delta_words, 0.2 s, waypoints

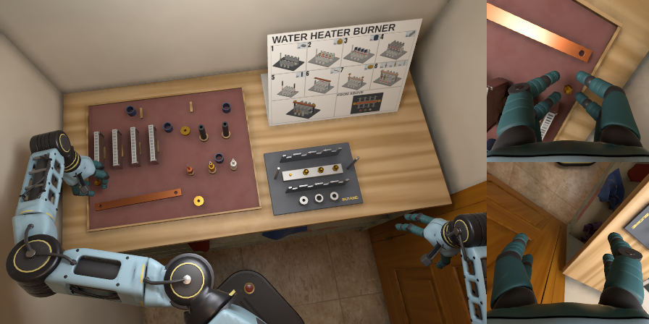R 462 942 88, 0 100 0, -68 0 73, 112, tips 19 -66 131, 19 66 131, -19 66 131, -19 -66 131. L -429 1022 255, 11 98 -18, -84 0 -54, 22, tips 19 19 131, 19 -19 131, -19 -19 131, -19 19 131. Base. Camera 1077, 0 95 30, 100 0 0

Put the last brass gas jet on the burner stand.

R right 0 L down 27 away 1 tipaway 0 open 1t500500500i500500500m500500500r500500500
